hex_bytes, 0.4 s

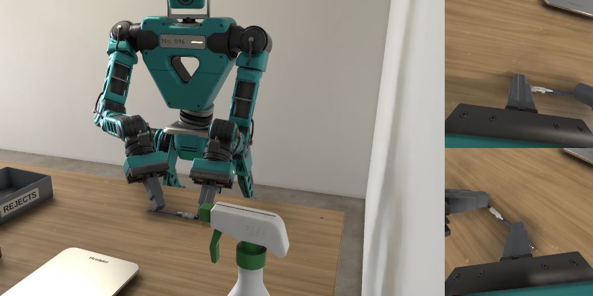R -144 454 917, 38 70 -61, -84 0 -54, 0. L -40 460 884, -22 72 -66, -95 0 31, 0. Camera 481, 0 33 95, 100 -1 0

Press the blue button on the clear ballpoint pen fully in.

8B67FD6A8800800800FFF88677969E800800800FFF
